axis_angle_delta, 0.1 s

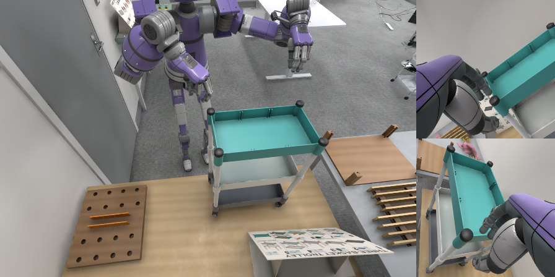R 562 -91 563, 0 0 -100, 72 69 0, 37, tips 15 21 124, 23 73 125, 6 72 125, -10 40 66. L 526 282 577, 32 -9 -94, -91 25 -33, 36, tips 15 -21 124, 23 -72 126, 6 -72 125, -10 -40 66. Base. Camera 1084 -213 989, -61 18 -77, 29 96 0

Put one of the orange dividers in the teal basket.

right position: 0.0 0.0 -0.1; thumb: 0.0 0.0 0.0; index: 0.0 0.0 0.0; middle: 0.0 0.0 0.0; ring: 0.0 0.0 -0.1
left position: 0.0 0.0 -0.1; gripper: 3.6; thumb: 0.0 0.0 0.0; index: 0.0 0.0 0.0; middle: 0.0 0.0 0.0; ring: 0.0 0.0 0.0
base: 0.9 -0.4 0.0
